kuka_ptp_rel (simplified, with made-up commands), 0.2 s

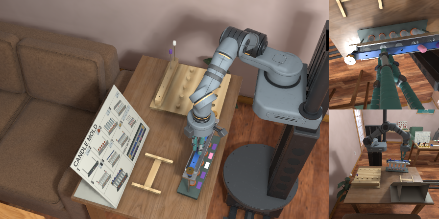R joints 17 -90 44 74 -18 71 26, 334 392 203, -2 3 -100, 45 -89 -4, 14. Torso joints 800. Base. Camera 241 1234 1498, 16 -60 -78, -97 -25 -1

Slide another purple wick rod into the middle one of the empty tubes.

PTP_REL {A1 0.32, A2 -0.64, A3 0.51, A4 0.33, A5 -0.17, A6 -1.21, A7 0.99}
GRIP(7.3)
